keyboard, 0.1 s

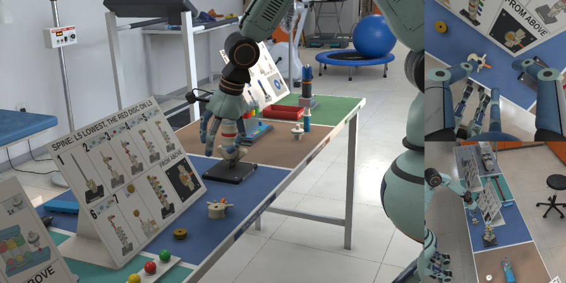R -13 422 1197, -29 95 10, 35 1 94, 64, tips 0 -40 146, 35 20 146, -34 20 147. Base. Camera 590, -2 32 95, 100 5 0

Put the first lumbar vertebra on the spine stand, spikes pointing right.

> a2 f20 s16 k1 l5
